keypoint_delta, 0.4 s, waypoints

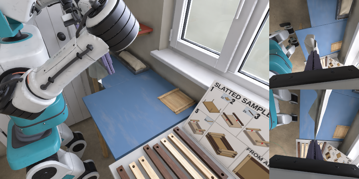R -106 355 562, 27 96 -12, 83 -17 54, 2. L -255 335 802, 35 90 -24, 83 -18 52, 3. Base. Camera 1452, 0 63 77, 100 1 0

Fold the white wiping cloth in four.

R500500499505500502497501498 L500495501503500504496502500 B500500500
